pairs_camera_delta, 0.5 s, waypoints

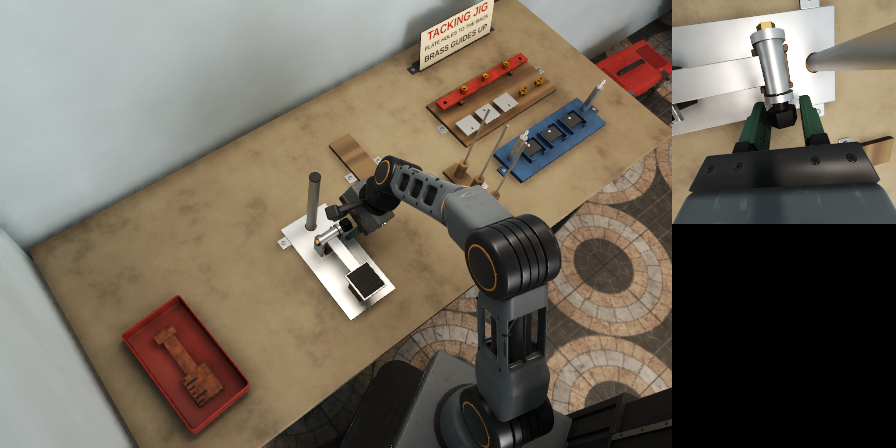R 25 0 1179, -48 45 75, -57 -81 12, 37. Base. Camera 1088, 8 -47 -88

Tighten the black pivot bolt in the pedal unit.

position x=+1 y=-2 z=+1 rotation rx=+8.8 ry=-5.0 rz=+4.2 grip=-37 | base forward=+0 left=+0 turn_left=+0.0
